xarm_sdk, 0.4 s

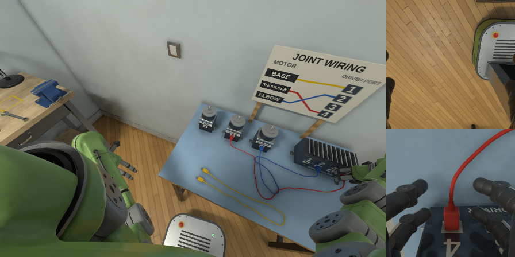R 493 -627 56, 1 -1 -100, 17 99 -1, 47, tips 18 -31 147, 18 32 147, -18 32 147, -18 -31 147. L 254 430 86, 0 0 -100, 0 -100 0, 126, tips 18 74 147, 18 -74 147, -18 -74 147, -18 74 147. Base. Camera 103 18 772, 57 16 -81, 26 -96 0
right.set_servo_cartesian([493.2, -627.2, 55.8, -179.6, 0.7, 170.5])
right.set_gripper_position(317)
right.move_thumb(18.3, -31.3, 146.7)
right.move_index(18.4, 31.8, 146.8)
right.move_middle(-18.4, 31.5, 146.5)
right.move_ring(-18.4, -31.4, 146.6)
left.set_servo_cartesian([253.6, 430.2, 86.0, -180.0, 0.1, 0.0])
left.set_gripper_position(850)
left.move_thumb(18.4, 74.0, 146.6)
left.move_index(18.4, -74.1, 146.5)
left.move_middle(-18.4, -74.1, 146.5)
left.move_ring(-18.4, 74.1, 146.5)
base.move(0.0, 0.0, 0.0)

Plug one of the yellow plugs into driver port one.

right.set_servo_cartesian([479.8, -589.2, 79.9, -179.6, 0.7, 171.0])
right.set_gripper_position(314)
right.move_thumb(18.3, -31.3, 146.2)
right.move_index(18.4, 32.1, 146.8)
right.move_middle(-18.4, 31.2, 146.6)
right.move_ring(-18.4, -30.6, 146.7)
left.set_servo_cartesian([253.9, 430.2, 85.9, -180.0, 0.1, 0.0])
base.move(-0.1, 0.0, 0.0)
